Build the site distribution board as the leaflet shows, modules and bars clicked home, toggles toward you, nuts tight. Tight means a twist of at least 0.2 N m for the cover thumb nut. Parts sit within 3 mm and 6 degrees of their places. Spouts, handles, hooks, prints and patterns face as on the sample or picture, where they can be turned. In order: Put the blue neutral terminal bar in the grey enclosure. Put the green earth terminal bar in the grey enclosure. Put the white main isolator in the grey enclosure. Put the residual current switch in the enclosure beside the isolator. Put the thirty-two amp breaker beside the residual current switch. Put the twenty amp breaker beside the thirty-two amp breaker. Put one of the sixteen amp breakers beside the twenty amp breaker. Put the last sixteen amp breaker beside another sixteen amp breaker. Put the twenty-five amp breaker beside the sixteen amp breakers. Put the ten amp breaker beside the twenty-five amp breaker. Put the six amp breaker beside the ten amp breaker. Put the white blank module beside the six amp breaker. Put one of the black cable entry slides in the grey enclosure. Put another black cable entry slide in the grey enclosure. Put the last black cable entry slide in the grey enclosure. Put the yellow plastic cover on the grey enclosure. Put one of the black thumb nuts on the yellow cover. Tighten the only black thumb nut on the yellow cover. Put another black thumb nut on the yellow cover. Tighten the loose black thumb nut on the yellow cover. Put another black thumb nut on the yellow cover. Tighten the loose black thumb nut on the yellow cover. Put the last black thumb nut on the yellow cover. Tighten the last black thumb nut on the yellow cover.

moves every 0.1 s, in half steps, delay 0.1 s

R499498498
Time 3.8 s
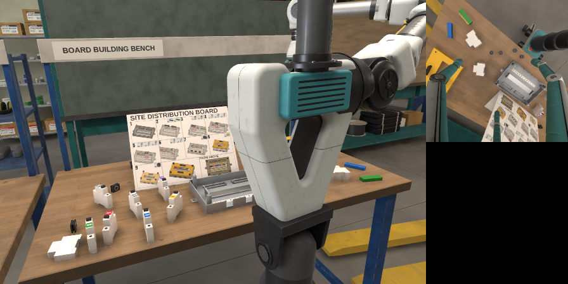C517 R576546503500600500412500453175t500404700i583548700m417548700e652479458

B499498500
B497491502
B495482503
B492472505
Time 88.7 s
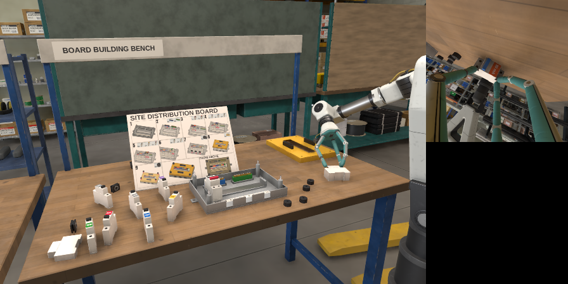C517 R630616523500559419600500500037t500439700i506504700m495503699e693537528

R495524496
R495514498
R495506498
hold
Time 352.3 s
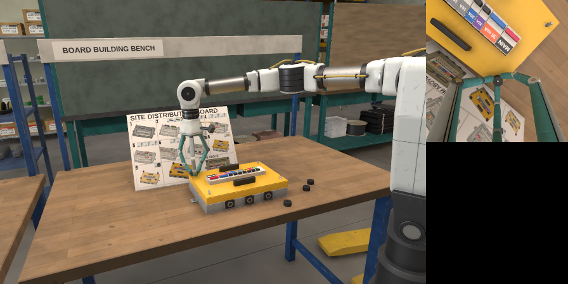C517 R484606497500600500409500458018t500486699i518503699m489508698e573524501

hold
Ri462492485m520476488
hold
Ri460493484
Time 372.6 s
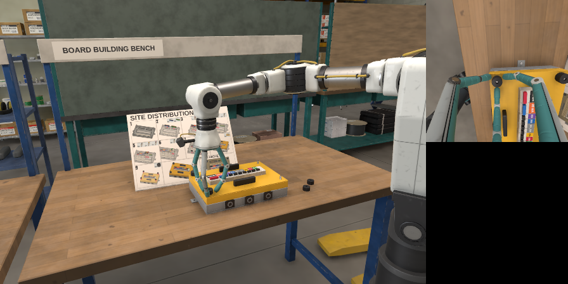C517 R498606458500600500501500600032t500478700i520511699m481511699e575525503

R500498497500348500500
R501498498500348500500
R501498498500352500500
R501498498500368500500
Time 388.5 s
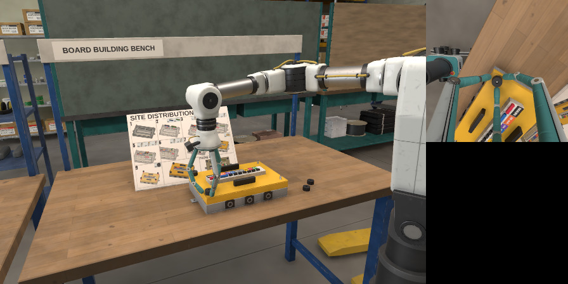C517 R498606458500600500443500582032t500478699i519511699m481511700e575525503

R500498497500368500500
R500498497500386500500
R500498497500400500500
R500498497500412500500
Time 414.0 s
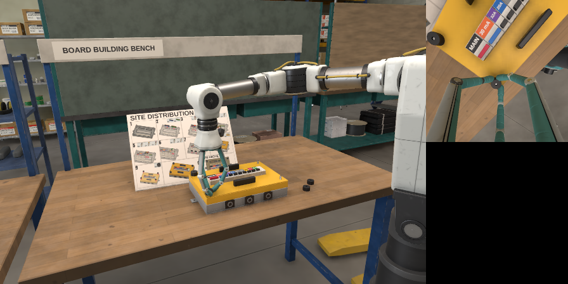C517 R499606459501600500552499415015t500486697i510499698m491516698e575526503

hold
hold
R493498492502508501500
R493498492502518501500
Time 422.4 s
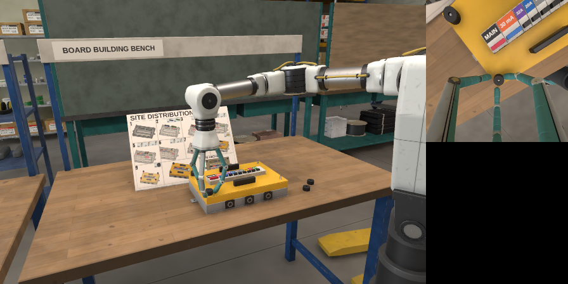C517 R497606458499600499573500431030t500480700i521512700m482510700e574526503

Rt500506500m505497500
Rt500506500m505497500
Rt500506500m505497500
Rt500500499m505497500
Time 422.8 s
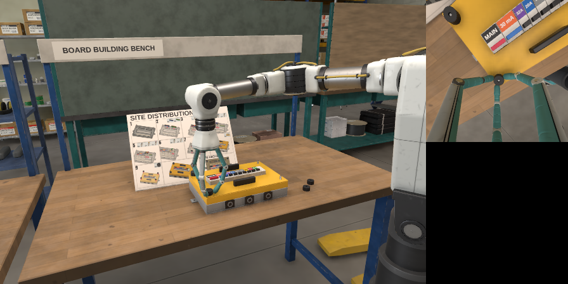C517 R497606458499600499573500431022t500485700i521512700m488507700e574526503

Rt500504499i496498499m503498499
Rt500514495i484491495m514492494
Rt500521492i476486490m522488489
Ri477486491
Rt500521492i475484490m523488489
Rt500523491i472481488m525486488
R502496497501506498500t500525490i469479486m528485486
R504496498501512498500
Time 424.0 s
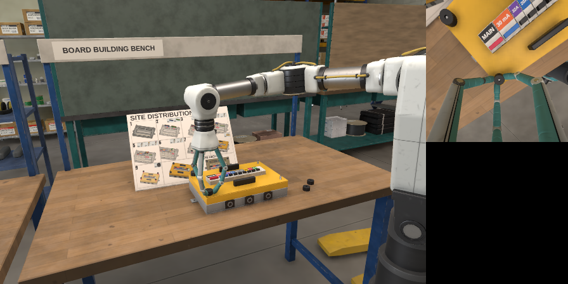C517 R496606457499600499565500424017t500488699i521510699m493505698e574526502

R504496498500538500500
R504496498500538500500i467484486m525484487
R504496498500538500500
R505496497500538500500i465486486
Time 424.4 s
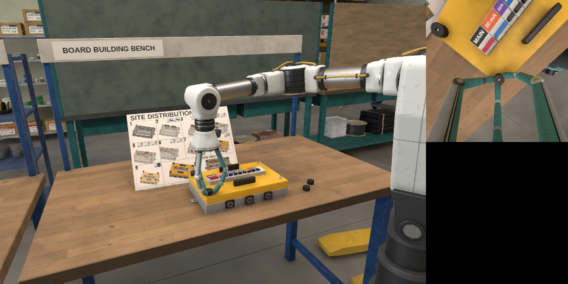C517 R496606458499600500549500413017t500488699i522507699m494506698e574526502

R505496497500538500500i464488486m523482487
R505496497500538500500i463490486m522481487
R507496498500538500500t501525490i462492486m521480487
R508496496501538498500t501524490i461493485m520479487
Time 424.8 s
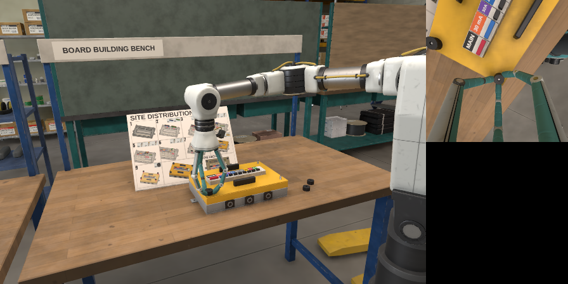C517 R496606458498600500531500405017t500488699i523505699m495508698e574526503

R508496496500534497500t501524490i460495485m519477487
R507496495500528497500t501524490i459496485m519476487
R502496497500500500500t501524491i458498485m518475487
Rt501523491i457500485m517473487
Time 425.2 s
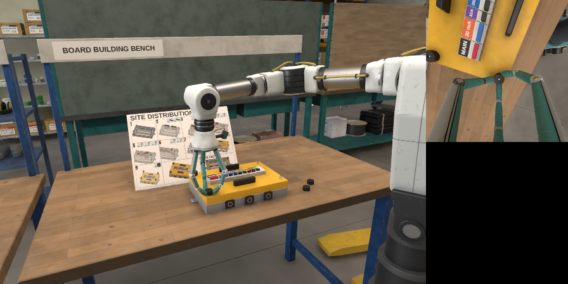C517 R496606458499600500515500401017t500489698i524504699m496509698e574526502

Rt501523491i456501485m517472487
Rt502523491i455501485m517472487
Rt502523491i455501484m517471486
R501498496500500500500t502522491i455502484
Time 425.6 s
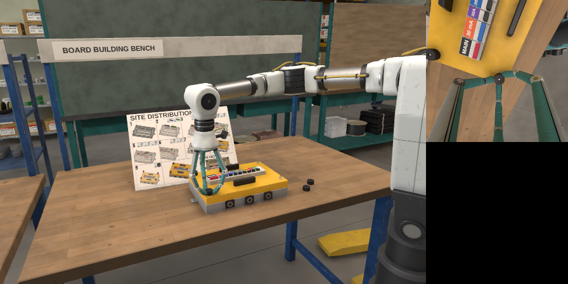C517 R496606458498600500521501402017t500489698i524505699m495508698e574526502

Rt502522491
Rt502522491
Rt502522491m518472486
R501498496t502522491
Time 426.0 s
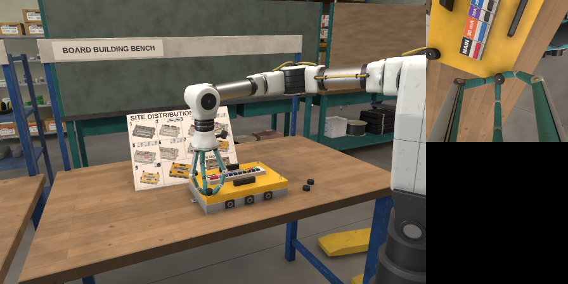C517 R496606458498600500521501402016t500489698i523507699m494506698e574526502

Rt501512496i474499493m512487494
Rt500501500i497500500m501499500
Rt500499500i500501500m499501500
Rt500499500i500502500
Rt500499500i500502500m498501500
Rt500498500i501502500m498501500
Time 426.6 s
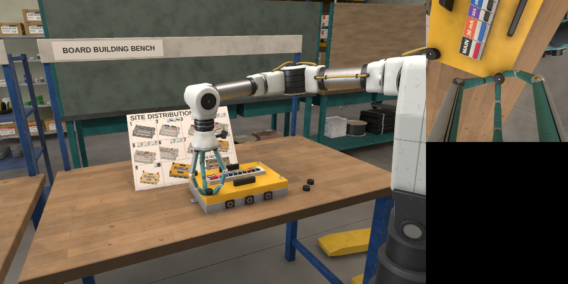C517 R496606458498600500521501402021t500486699i526507700m492507699e574526502

Rt500490500i505507500m489505500
Rt500487500i505510500m488505501
Rt500491500i504510500
Rt500498500i502507499m496501500
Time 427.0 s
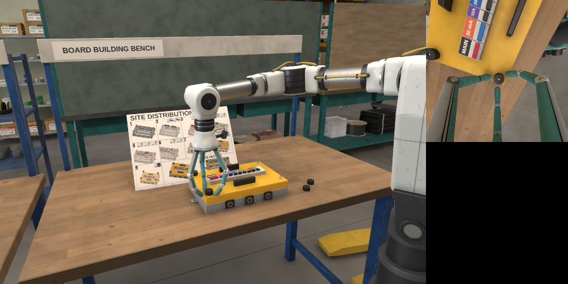C517 R496606458498600500521501402043t500474699i530517699m480513700e574526502

Ri501504500m498500500
Ri499500500
Ri497496500
Ri496495500
Ri495495500
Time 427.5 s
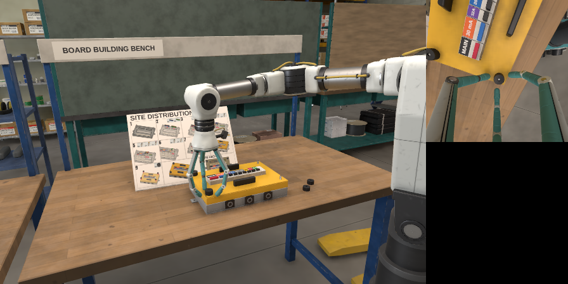C517 R496606458498600500520501402044t500475699i529518699m479512699e574526502

hold
Ri497498500
hold
Ri497499500
R501492498i498499500
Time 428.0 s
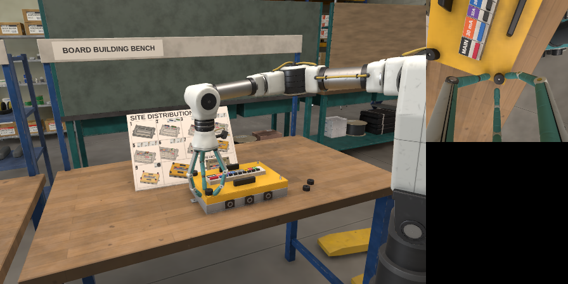C517 R496606458498600500520501402039t500475699i524514699m479512699e574526502

R502478497500502500500
R502456497
R505428497
R516410502
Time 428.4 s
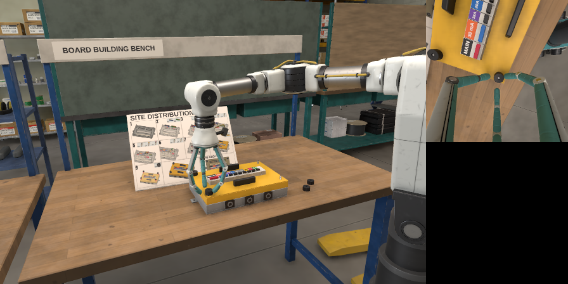C517 R496601458498600500520500402038t500475699i523513699m478512699e574524503

R537404511500496500500
R564418525500494500500
R597448542501492498500
R624478553501490498500
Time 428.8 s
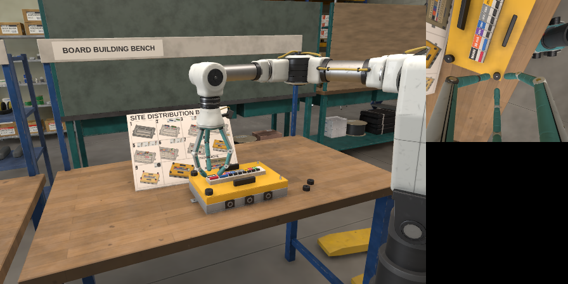C517 R504589462498600500522501402038t500475699i522513699m478512699e581517509

R642500562501488498500
R651510564500486497500
R655514565500486497500
R657516566500486497500
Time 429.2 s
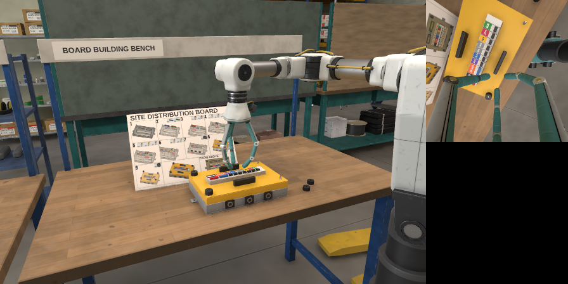C517 R527589472498600501529501404038t500475699i522513699m478512699e600518523

R657518566500488497500
R657518566500488497500
R655518565500488497500
R654522564500486497500e672506527
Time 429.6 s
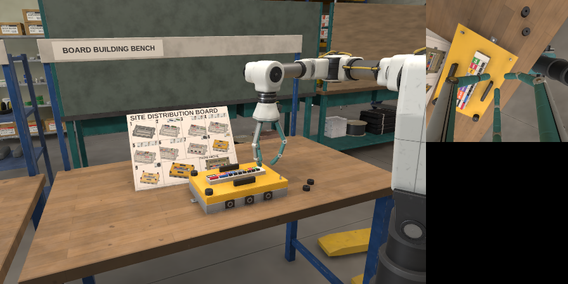C517 R551592483498600500535501406038t500475699i522513699m478512699e626520532

R651532564501486496500
R646546560501488496500
R640562558500488497500
R631572553500488497500
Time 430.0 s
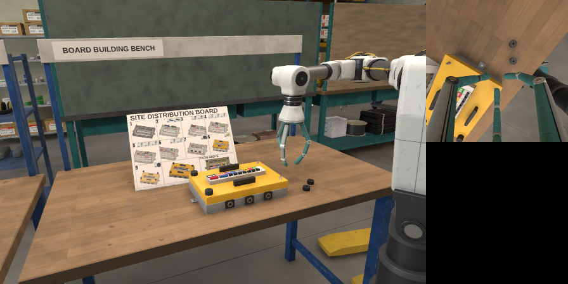C517 R574599493499600500541500409038t500475699i522513699m478512699e653522534

R618574548501490498500
R599566540501492498500
R572550529501494498500
R548532517
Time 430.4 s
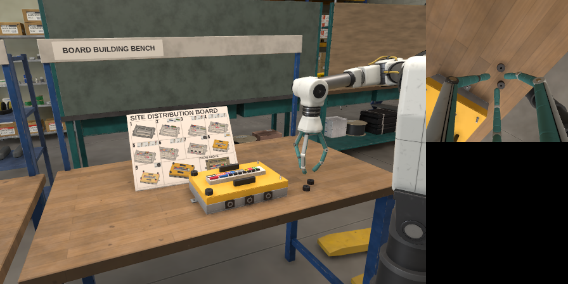C517 R591610501500600500546500411038t500475699i522513699m478512699e674525530

R525518507
hold
hold
R500498497
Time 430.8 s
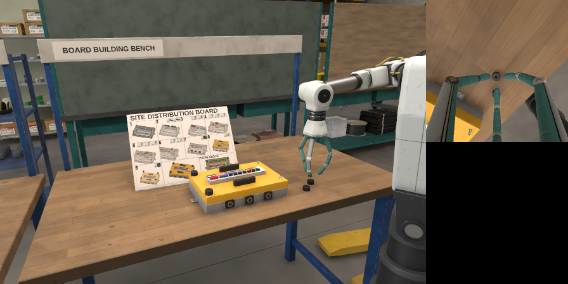C517 R594612502500600500547500412038t500475699i522513699m478512699e677525529

hold
hold
hold
hold
hold
hold
Rt500501500i499499500
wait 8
R498502499
R498510499500498500500
R496522499
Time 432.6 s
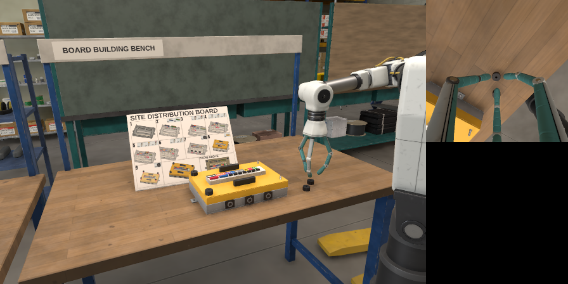C517 R594613502500600500547500412037t500476699i522512699m478512699e677525529

R496534499499498502500
R497540498e498504499
R498538499e501504498
R500530497
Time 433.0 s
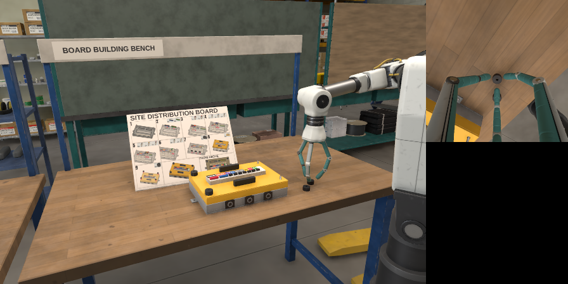C517 R594619502500600499548500412037t500476699i522512699m478512699e676527529

R500520497
hold
hold
hold
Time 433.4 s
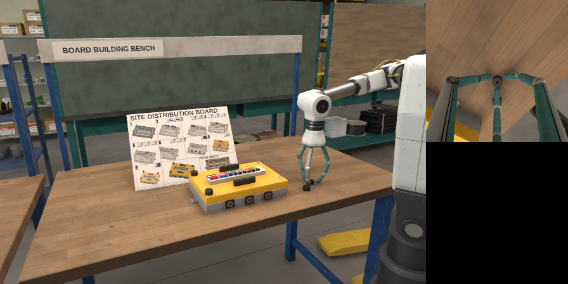C517 R593622502500600500548500412037t500476699i522512699m478512699e675527529

hold
Rt500502500i498499500m502499500
Rt500504500i496498500m504498500
Rm504497500
Rt500504500i496498500m504497500
Rt500504500i497498500m504498500
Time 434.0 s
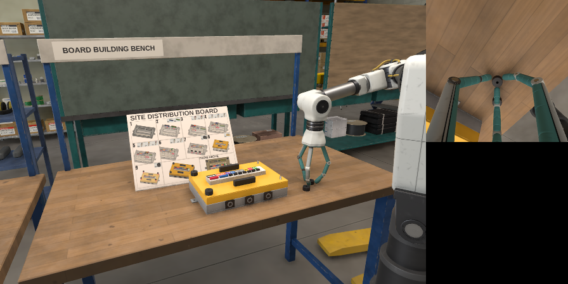C517 R593622502500600500548500412028t500480699i518510699m482510699e675527529

Rt500504500i497498500m504498500
Rt500504500i496498500m504498500
Rt500502499i497498499m504498498
Rt500508497i489494496m512493495
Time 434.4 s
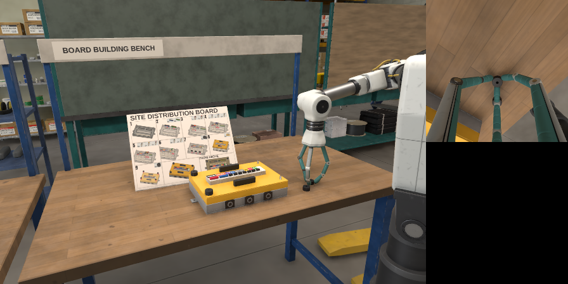C517 R593621502500600500548500412022t500483699i516509700m485509700e675527529

Rt500514495i482490492m519489492
Rt500515495i480489492m520488492
hold
Rm521488491
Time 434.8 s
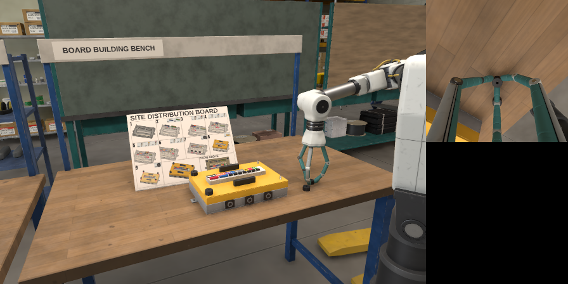C517 R593622502500600500548500412019t500485698i514508699m486508699e675527529

hold
hold
R500488497500498500500
R496476499500492500500
R486462502500478500500
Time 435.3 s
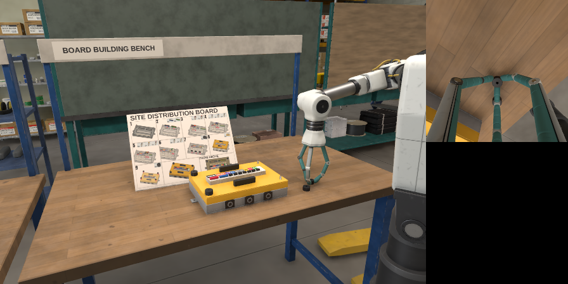C517 R593620502500600499548500413019t500485698i514508699m486508699e675527529

R475452506500462500500i480491493m520488492
R457446512500438500500
R445444518501418498500
R434446522500400500500
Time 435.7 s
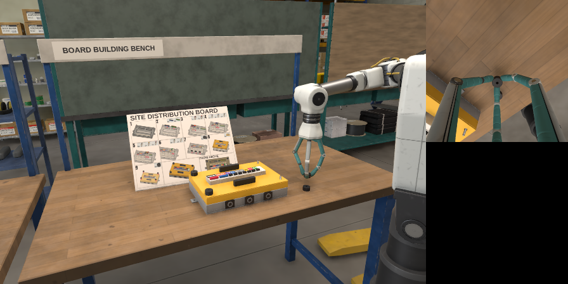C517 R588613504500600499571500429019t500485698i514508699m486508699e671525531

R429448522502392501500e443482514
R426450523502386501500
R426452523502384501500
R423454523500384500500
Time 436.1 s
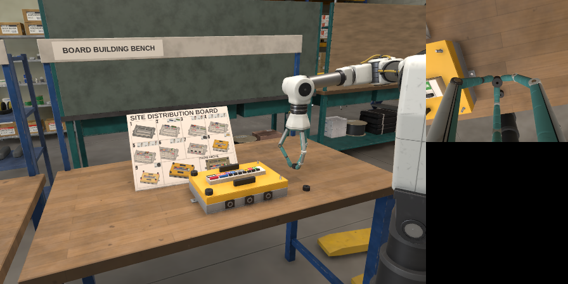C517 R577605508500600500598500481019t500485698i514508699m486508699e661523533

R423454523500384500500
R423458523500384500500
R424460524502384501500e438484504
R424468524502384501500e439484503
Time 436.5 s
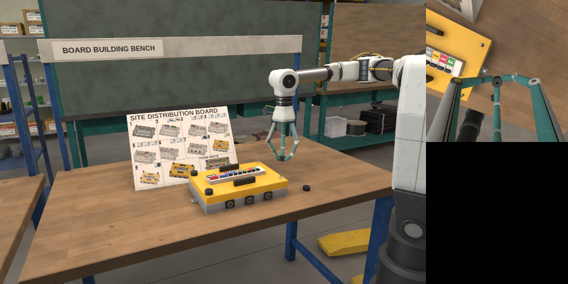C517 R565599513501600499591500542019t500485698i514508699m486508699e650521534

R426476523502384501500
R426486523502386501500
R429496522502390501500
R437506519500402500500
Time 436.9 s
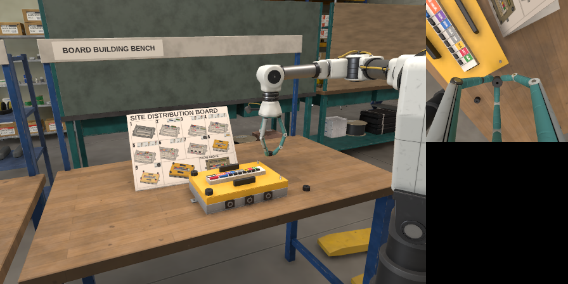C517 R553597517500600500550500587019t500485698i514508699m486508699e640519534

R449514516500418500500
R464518510500442500500
R478518505502464501500
R489512501502482501500
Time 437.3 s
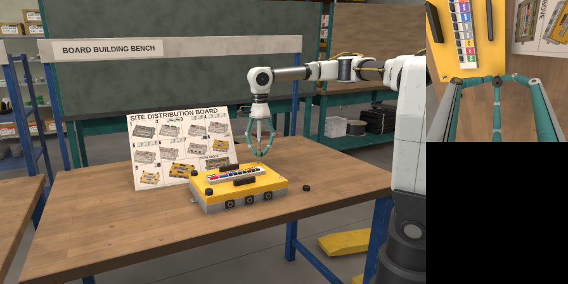C517 R546599519501600500515500599019t500485698i514508699m486508699e633521534

hold
hold
hold
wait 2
R500500497i480491492
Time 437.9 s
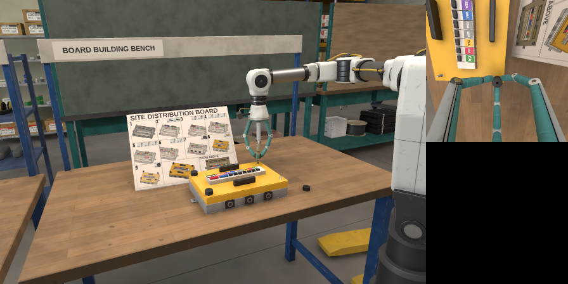C517 R546600519500600500512500599019t500485698i514508699m486508699e633521534

R500504497
R500508497500498500500
R500510497
R500512497
R501512496500500500500
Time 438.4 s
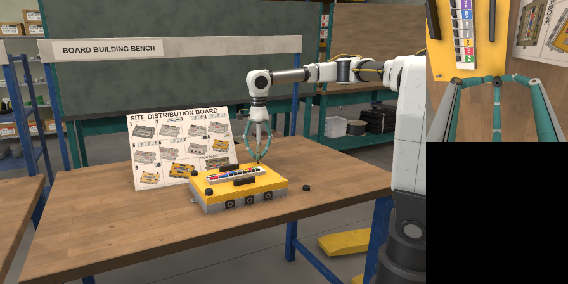C517 R545602519500600500511500599019t500485698i514508699m486508699e633522533

R501512496
R500510497
R501510498
R501510498
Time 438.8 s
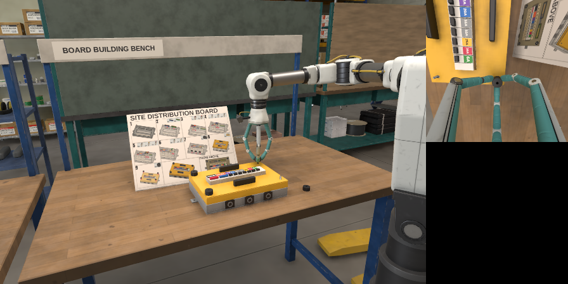C517 R546604519500600500511500599019t500485698i514508699m486508699e633523533

R501508498499500502500
R501506498
hold
Rt500513496m522489491
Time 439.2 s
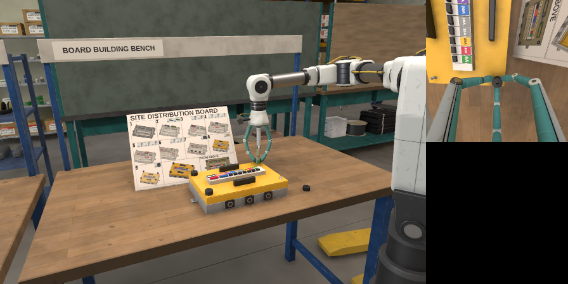C517 R546606519500600499511501599019t500485698i514508699m485508699e633524533

hold
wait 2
R501498498500528500500
R501498498500558500500e503498500
R501496498500596500500
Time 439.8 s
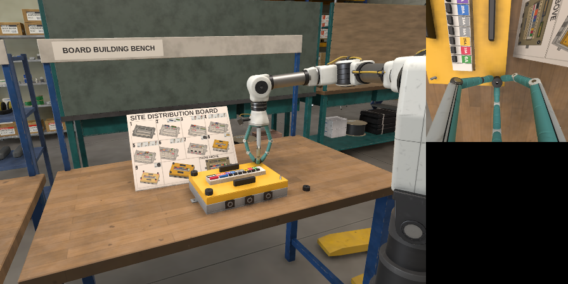C517 R546606519500600499517501599019t500484698i514508699m486508699e633524533

R500496497500624500500
R500496497500642500500
R500496497500650500500t500508497i486496495m515491494
R500496497501652498500t500508498e504498501
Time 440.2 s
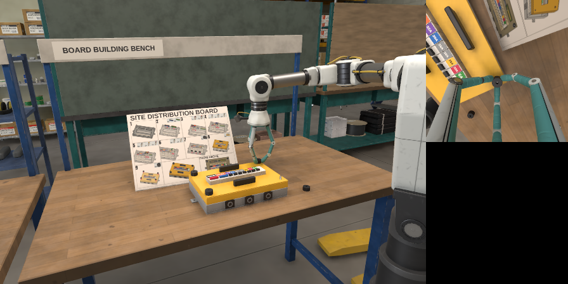C517 R546606519500600499573501568019t500484698i514508699m486508699e633524533

R500496497501654498500
R500496497501654498500
R500496497500654500500
R500496497502654501500
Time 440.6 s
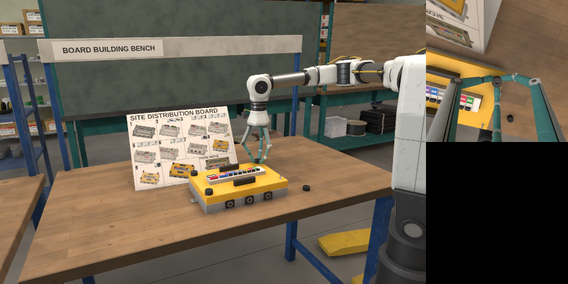C517 R546606520500600500600500493020t500484699i514508699m486508699e633524533

R500496497502654501500e504498501
R501496496500654500500
R501496496500654500500
R500496497500654500500t500509497i484495495m516490494
